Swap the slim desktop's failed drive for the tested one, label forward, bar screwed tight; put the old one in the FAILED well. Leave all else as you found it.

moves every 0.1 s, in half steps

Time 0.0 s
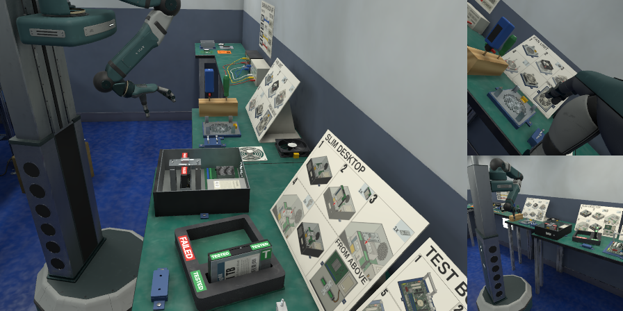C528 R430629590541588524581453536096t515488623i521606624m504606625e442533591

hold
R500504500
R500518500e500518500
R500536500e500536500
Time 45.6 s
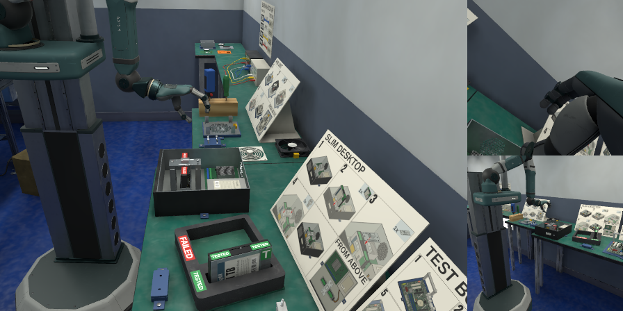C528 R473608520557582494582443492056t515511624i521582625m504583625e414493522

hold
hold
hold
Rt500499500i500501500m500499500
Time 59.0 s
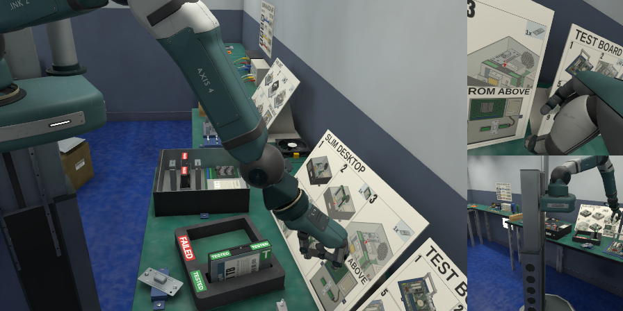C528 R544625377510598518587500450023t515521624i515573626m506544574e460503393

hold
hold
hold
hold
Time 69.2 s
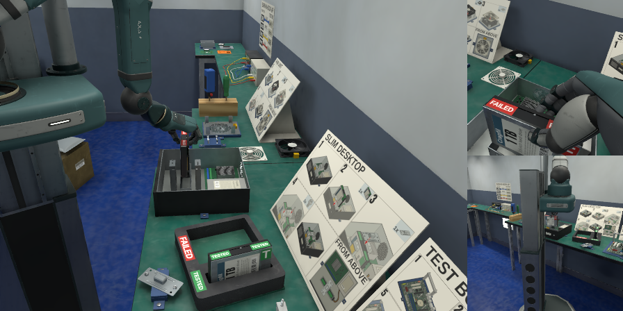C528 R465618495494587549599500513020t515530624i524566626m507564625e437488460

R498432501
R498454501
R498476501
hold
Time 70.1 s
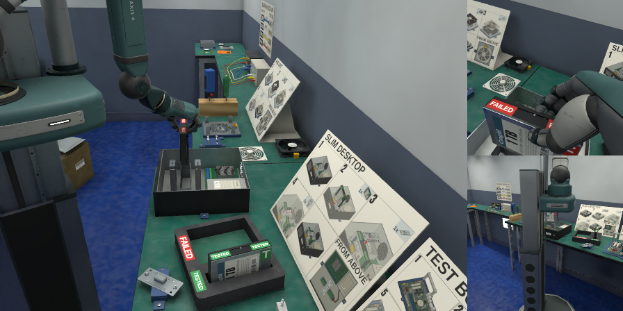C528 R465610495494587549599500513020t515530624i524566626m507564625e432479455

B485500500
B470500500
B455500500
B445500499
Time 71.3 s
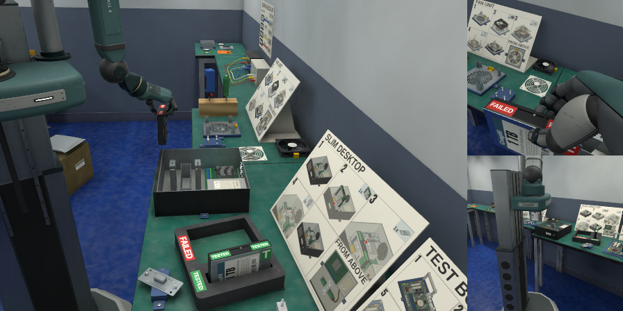C528 R443610529494587550599500513020t515530624i524566626m507564625e409479489

B457500499
Rt506526489m499488494 B446500499
B439500499
B438500499
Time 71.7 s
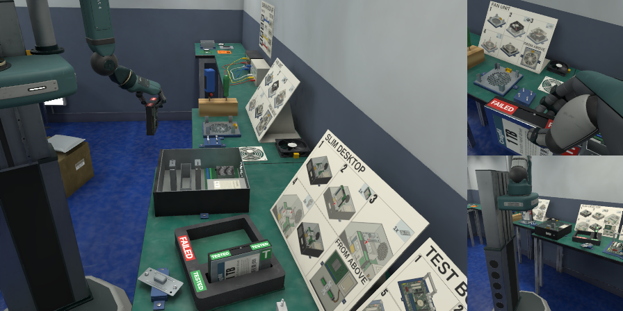C528 R430610548494587549599500513020t517530624i524566626m506564625e398479506

B441500499
B447500499
Rt503526490i498485495m499489496 B458500499
B473500500
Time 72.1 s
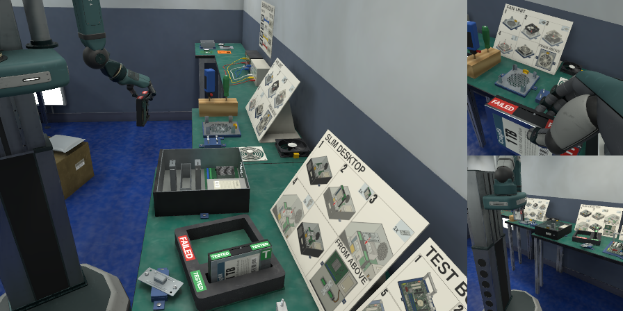C528 R419610564494587549599500512020t517530624i524566626m506564625e386479524

hold
hold
hold
hold
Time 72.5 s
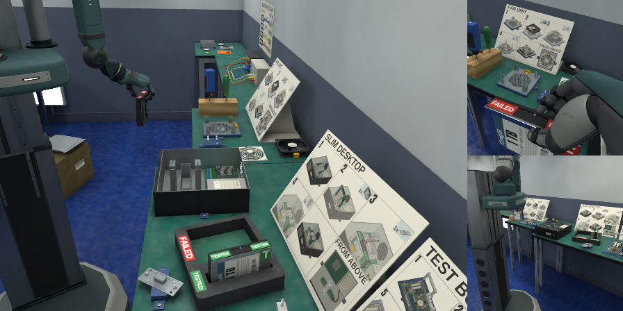C528 R418610565494587549599500512020t516530624i523566626m506564625e385479526

hold
hold
hold
R518498476500508500500
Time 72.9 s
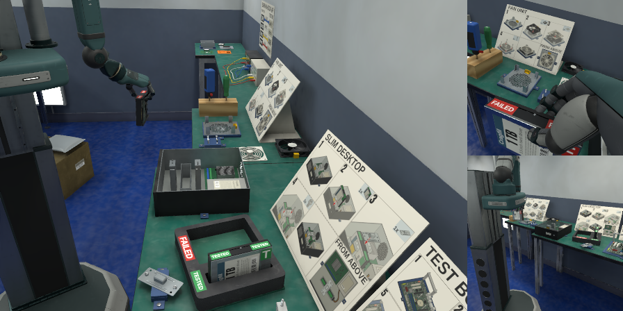C528 R418610565494587549599500512020t516530624i523566626m506564625e385479526

R536498454502516499500
R555498432502522499500
R567498416502526499500
R573496408502530499500t503526490m500489495
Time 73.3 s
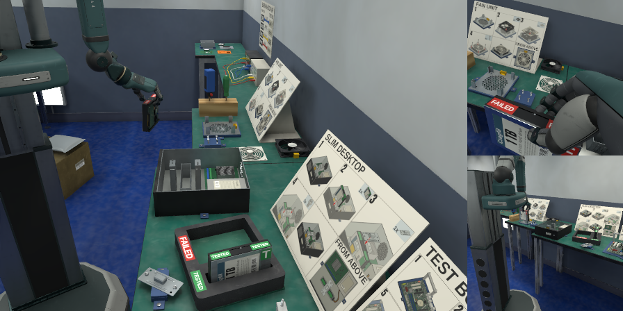C528 R430610551503586550600499496020t516530624i523566626m506564625e390479519

R572498406502530499500
R569498403502530499500
R569498401501530498500
R566496399501528498500
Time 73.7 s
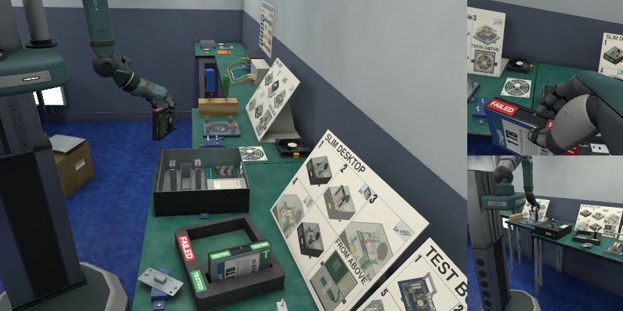C528 R445610533514586550597499475020t516530624i523566626m506564625e397480508

R564498398501528498500
R561498397502528499500
R561498395502528499500
R558496391501528498500
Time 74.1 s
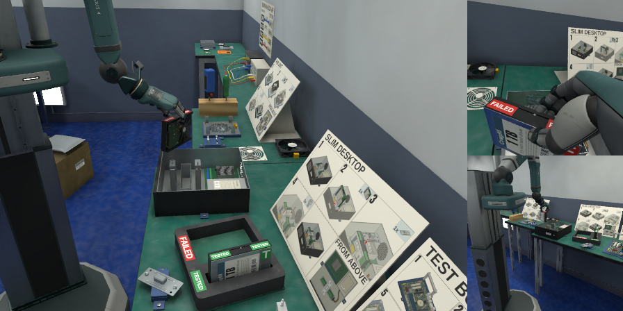C528 R457610513523585547590499457020t516530624i523566626m506564625e401481496

R553496391501526498500
R551496391501526498500
R549498390501524498500
R546498388499524498500
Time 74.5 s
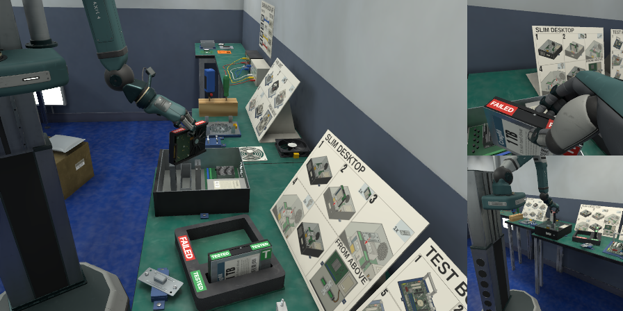C528 R468610491533584543581499442020t516530624i523566626m506564625e404483484

R544496387499524498500
R542496386501524498500
R538498387501524498500
R535498385501522498500
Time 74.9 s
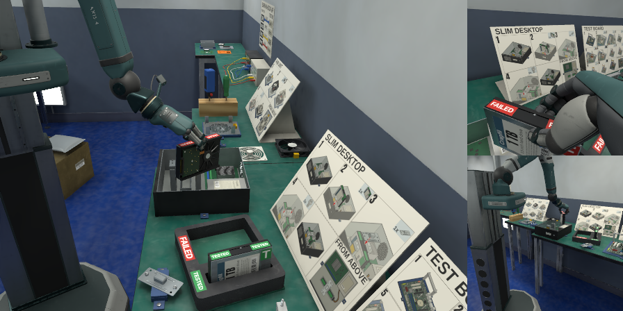C528 R477611469540583538570499429020t515530624i523566626m506564625e405485473

R533498384499522498500
R533500384499520498500
R531506387501520498500
R532520390501520496500
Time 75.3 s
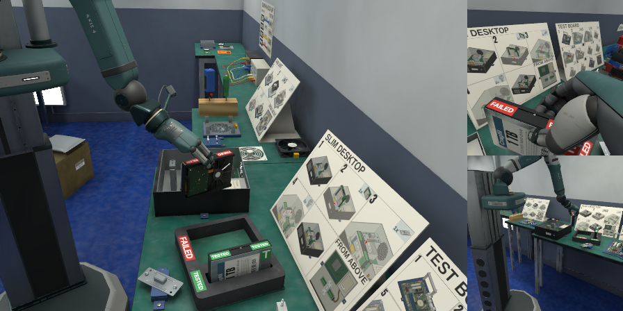C528 R483611449545583533561498421020t515530624i523566626m506564625e405490463

R536532396501518496500
R535546406499514498500
R533552421499510498500
R525544443499508498500
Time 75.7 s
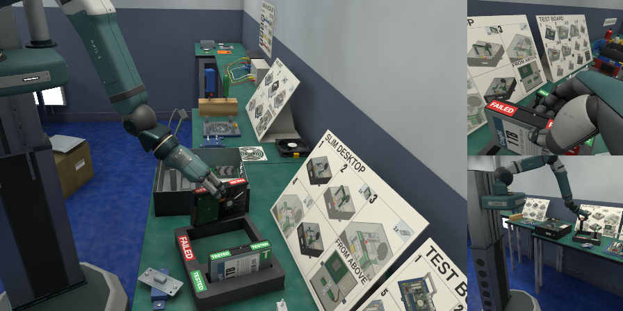C528 R491622429549582528552498414020t515530624i523566626m506564625e409502454

R516530462
R507512481499502498500
hold
hold
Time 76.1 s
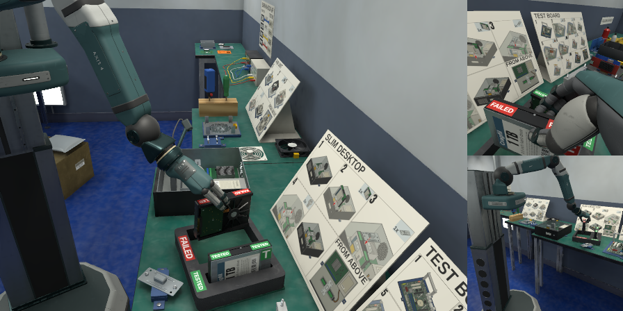C528 R493625425550582527550497414020t515530624i523566626m506564625e410508452

hold
hold
hold
hold
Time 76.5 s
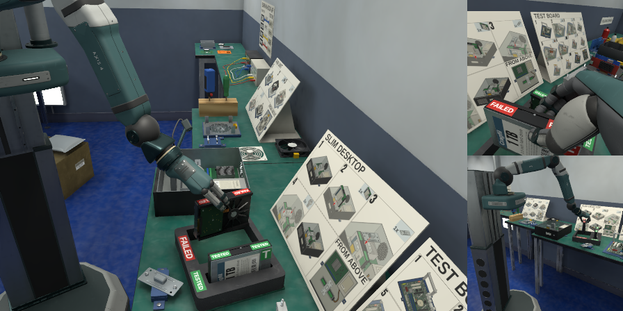C528 R493625425550582527550497414020t515530624i523566626m506564625e410508451

hold
hold
R500516500500502494500
R501538498502504491500
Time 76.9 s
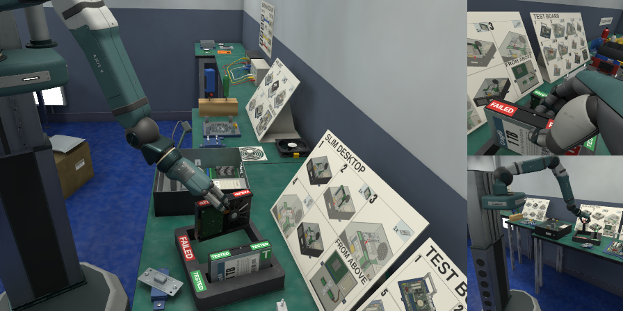C528 R493627425553581526550496413020t515530624i523566626m506564625e410509451

R501558496502504493500
R501560498
R498552501
R498538501
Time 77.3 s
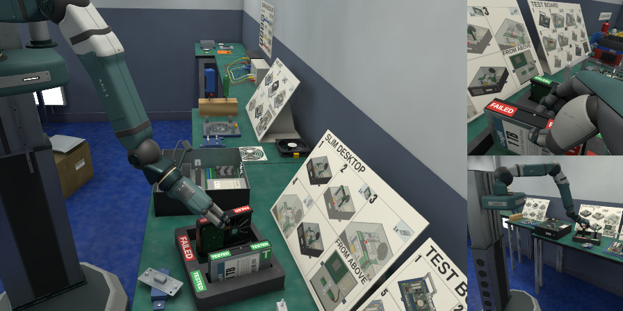C528 R494639425554580526548496413020t515530624i523566626m506564625e412520450

R498524499
R498516499
R498508501
hold
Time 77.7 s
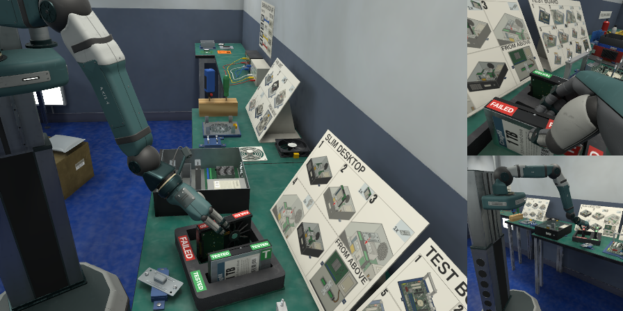C528 R493642424555580526548496413020t515530624i523566626m506564625e413524450

hold
R500500500
R500502500t502520494i499489497m500491497
Rt501507498i500496499m500497499
R500500500t500499500i500501500m500501500
Rt500497500i500503500m500503500
R498498501t500496500i499505500m500505500
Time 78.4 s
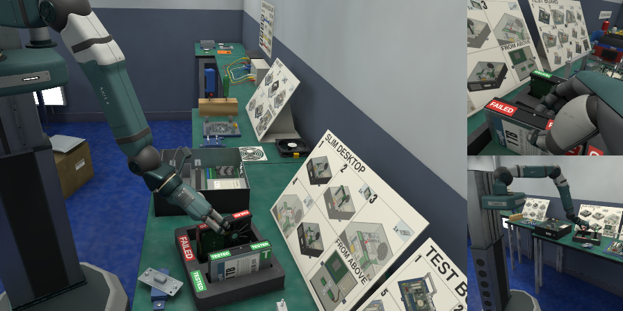C528 R493642424555580526548496413024t515528624i524568626m507566625e413524450

R488484495500502500500t500489500i500511500m500511500
R478468488500504500500i500507500m500509500
R474454474502506499500t500493500
R478452461502510499500t500498500m500501500
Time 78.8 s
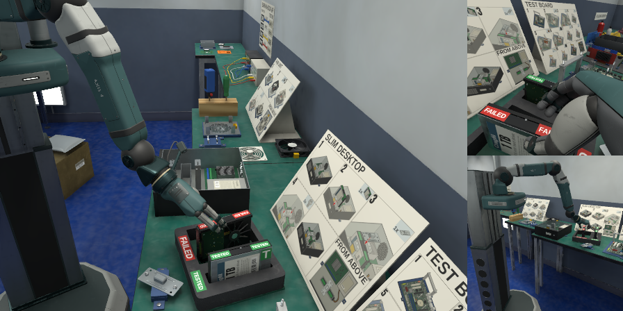C528 R490636422555579525546496411043t515518624i524576626m507576625e411518448

R495462435503514497500i500499500
R512478413507518496500
R520496406507518496500
R518508413507516496500
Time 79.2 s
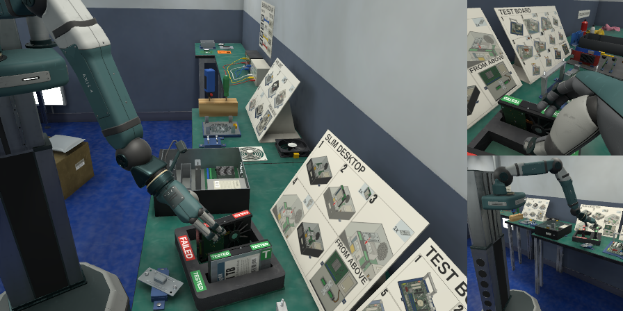C528 R492631406560577522536499407042t515518624i524575626m507575625e408517443

R511512432503512497500
R507508454501508498500
R501504475501504498500
hold
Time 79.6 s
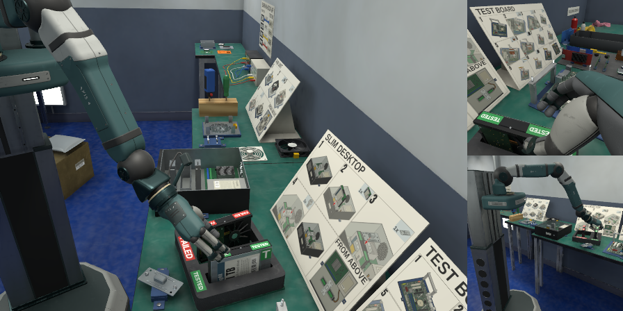C528 R494633397562576520530500405042t515518624i524575626m507575625e407523439

hold
R499500498500500500500
hold
R500502500
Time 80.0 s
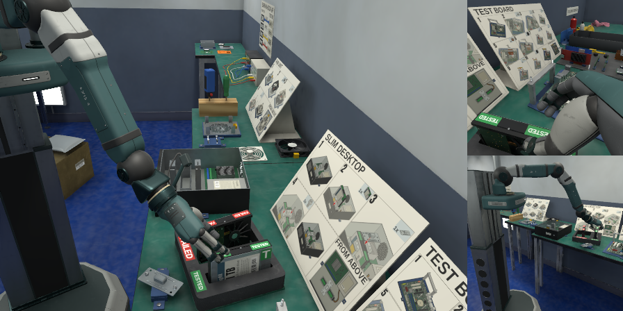C528 R494633396563575519529500404042t515518624i524575626m507575625e407523439

R509512504500498500500
R521522506499496502500
R528530509499496502500
R528532509499496502500
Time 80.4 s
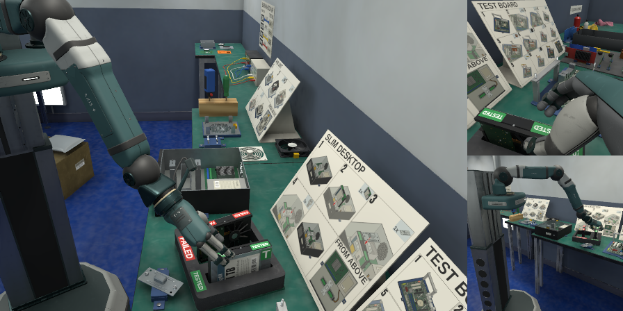C528 R497637397562576520531500405042t515518624i524575626m507575625e408528440

R523528508500496500500
R520524505
R516520504500498500500
R512518505
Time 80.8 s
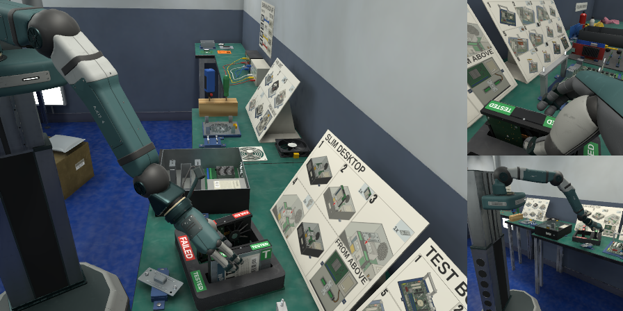C528 R501642398561576522533500406042t515518624i524575626m507575625e409536441

R507508502
hold
hold
R500500500
Rt500505500i500493500m500494500
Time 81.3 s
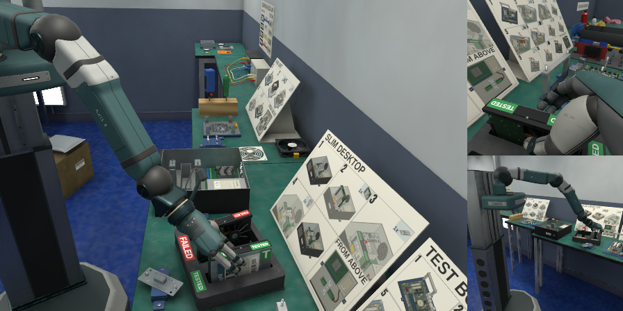C528 R502643399561576522534500406042t515518624i524575626m507575625e409538441

Rt500512500i500487500m500488500
R499500498i500487500m500488500
Rt500510500i500493499m500493500
Rt500498500i500499499m499495500
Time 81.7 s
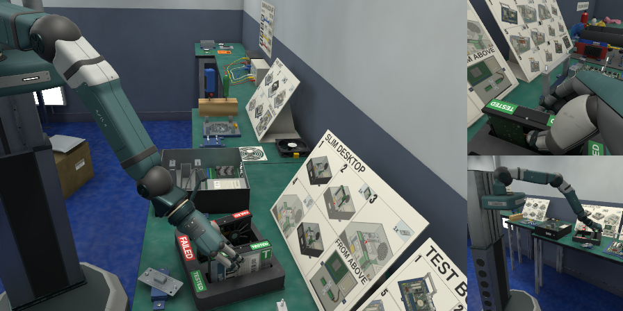C528 R502644398561576522534500406022t515527625i524564626m507565626e409538441

R500500500t501508498i499494498m499496498
Rt501518494i498488497m499491496
Rt503527490i498485495m499489494
hold
Rt502526491i498485495m500488495
Rm500488495
hold
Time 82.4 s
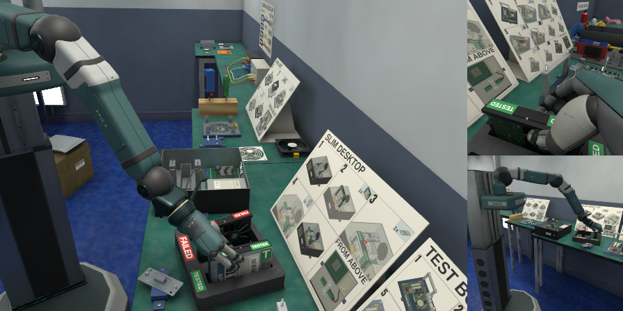C528 R503644398561576522534500406019t515529624i524563625m507563625e409538441

R500496500
R498484501
R498466501
R498440501
